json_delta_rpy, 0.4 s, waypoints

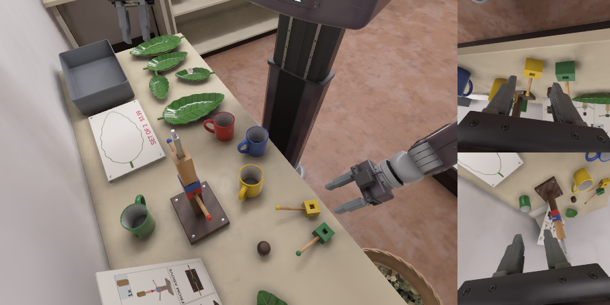R 366 -205 368, 50 50 -71, -70 71 1, 35. L 265 360 80, 48 -45 -75, 68 73 1, 57. Base. Camera 644 333 694, -42 -38 -82, -65 76 -2

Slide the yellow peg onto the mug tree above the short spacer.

{"right": {"position": {"x": 0.7, "y": -0.2, "z": -0.3}, "rotation": {"roll": 0.1, "pitch": 0.0, "yaw": 0.0}}, "left": {"position": {"x": 32.4, "y": -33.8, "z": -51.0}, "rotation": {"roll": 0.3, "pitch": 0.5, "yaw": 0.3}}, "base": {"forward": -0.1, "left": 0.2, "turn_left": 0.0}}
